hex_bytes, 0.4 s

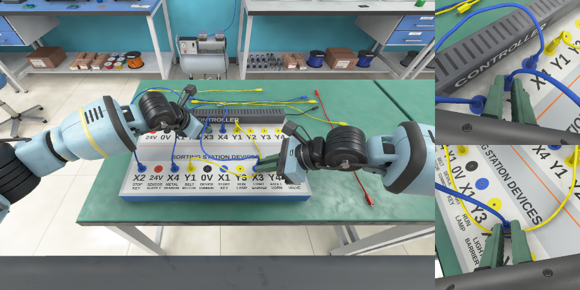R 124 444 284, -64 72 27, 34 -5 94, 11. L -38 444 432, 50 73 46, 65 2 -76, 11. Base. Head 0 51. Camera 1360, 0 78 63, 100 0 0

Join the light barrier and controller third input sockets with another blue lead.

8018008008027ED7FEC2A8028017FB80380280BC2A800800800800800
